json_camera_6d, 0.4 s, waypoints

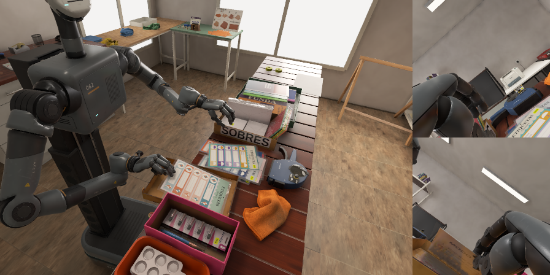R -138 136 868, 82 56 9, 48 -58 -66, 0, tips 16 41 123, 24 54 124, 6 54 123, -13 42 56. L 92 -68 1018, 56 77 29, -72 29 63, 30, tips 17 -23 124, 26 -70 125, 6 -70 125, -13 -40 67. Base. Camera 1662, 4 -78 -63
{"right": {"position": [-0.138, 0.136, 0.868], "rotation": [0.316, -0.584, 0.748, 0.476, -0.584, -0.657], "gripper": 0.000, "thumb": [0.016, 0.041, 0.123], "index": [0.024, 0.054, 0.124], "middle": [0.006, 0.054, 0.123], "ring": [-0.013, 0.042, 0.056]}, "left": {"position": [0.092, -0.068, 1.018], "rotation": [-0.400, 0.561, -0.725, -0.724, 0.292, 0.625], "gripper": 0.030, "thumb": [0.017, -0.023, 0.124], "index": [0.026, -0.070, 0.125], "middle": [0.006, -0.070, 0.125], "ring": [-0.013, -0.040, 0.067]}, "base": [0.000, 0.000, 0.000]}

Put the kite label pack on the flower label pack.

{"right": {"position": [-0.140, 0.140, 0.872], "rotation": [0.315, -0.583, 0.749, 0.547, -0.534, -0.645], "gripper": 0.000, "thumb": [0.021, 0.069, 0.108], "index": [0.023, 0.039, 0.117], "middle": [0.006, 0.040, 0.116], "ring": [-0.013, 0.042, 0.056]}, "left": {"position": [0.092, -0.068, 1.018], "rotation": [-0.399, 0.561, -0.725, -0.724, 0.292, 0.625], "gripper": 0.030, "thumb": [0.017, -0.023, 0.124], "index": [0.026, -0.070, 0.125], "middle": [0.006, -0.070, 0.125], "ring": [-0.013, -0.040, 0.067]}, "base": [0.000, 0.000, 0.000]}
